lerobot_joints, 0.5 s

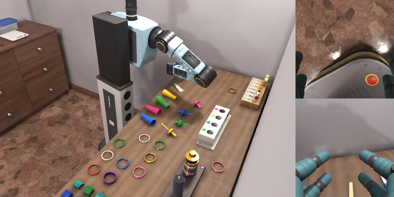R joints 17 62 -77 135 125 77 12, 423 -195 888, 99 -4 -14, -4 -100 -1, 39, tips 19 -28 131, 19 28 131, -19 28 131, -19 -27 131. L joints 27 26 -122 64 -149 43 59, 145 252 429, -8 23 -97, 82 -54 -19, 112, tips 19 66 131, 19 -66 131, -19 -66 131, -19 66 131. Torso joints 665. Base. Camera -891 -974 1665, 60 54 -59, 67 -74 0
{"right_j1.pos": 17.3, "right_j2.pos": 62.2, "right_j3.pos": -77.2, "right_j4.pos": 135.0, "right_j5.pos": 124.7, "right_j6.pos": 77.1, "right_j7.pos": 12.0, "right_grip.pos": 35, "right_thumb_x.pos": 18.6, "right_thumb_y.pos": -27.9, "right_thumb_z.pos": 131.3, "right_index_x.pos": 18.6, "right_index_y.pos": 27.6, "right_index_z.pos": 131.1, "right_middle_x.pos": -18.6, "right_middle_y.pos": 28.1, "right_middle_z.pos": 131.0, "right_ring_x.pos": -18.6, "right_ring_y.pos": -27.4, "right_ring_z.pos": 131.0, "left_j1.pos": 27.2, "left_j2.pos": 25.8, "left_j3.pos": -121.9, "left_j4.pos": 64.3, "left_j5.pos": -149.0, "left_j6.pos": 43.1, "left_j7.pos": 58.7, "left_grip.pos": 100, "left_thumb_x.pos": 18.6, "left_thumb_y.pos": 66.1, "left_thumb_z.pos": 131.0, "left_index_x.pos": 18.6, "left_index_y.pos": -66.1, "left_index_z.pos": 131.0, "left_middle_x.pos": -18.6, "left_middle_y.pos": -66.1, "left_middle_z.pos": 131.1, "left_ring_x.pos": -18.6, "left_ring_y.pos": 66.1, "left_ring_z.pos": 131.0, "t1.pos": 665.3, "forward.pos": 0.0, "left.pos": 0.0, "turn_left.pos": 0.0}

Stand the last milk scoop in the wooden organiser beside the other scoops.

{"right_j1.pos": 15.1, "right_j2.pos": 61.5, "right_j3.pos": -77.3, "right_j4.pos": 133.5, "right_j5.pos": 129.5, "right_j6.pos": 78.3, "right_j7.pos": 11.6, "right_grip.pos": 35, "right_thumb_x.pos": 18.6, "right_thumb_y.pos": -28.0, "right_thumb_z.pos": 131.3, "right_index_x.pos": 18.6, "right_index_y.pos": 27.8, "right_index_z.pos": 131.1, "right_middle_x.pos": -18.6, "right_middle_y.pos": 28.3, "right_middle_z.pos": 131.0, "right_ring_x.pos": -18.6, "right_ring_y.pos": -27.0, "right_ring_z.pos": 131.0, "left_j1.pos": 27.2, "left_j2.pos": 25.8, "left_j3.pos": -121.9, "left_j4.pos": 64.2, "left_j5.pos": -149.0, "left_j6.pos": 43.0, "left_j7.pos": 58.7, "left_grip.pos": 100, "left_thumb_x.pos": 18.6, "left_thumb_y.pos": 66.1, "left_thumb_z.pos": 131.0, "left_index_x.pos": 18.6, "left_index_y.pos": -66.1, "left_index_z.pos": 131.0, "left_middle_x.pos": -18.6, "left_middle_y.pos": -66.1, "left_middle_z.pos": 131.0, "left_ring_x.pos": -18.6, "left_ring_y.pos": 66.1, "left_ring_z.pos": 131.0, "t1.pos": 665.3, "forward.pos": 0.1, "left.pos": 0.0, "turn_left.pos": 0.0}
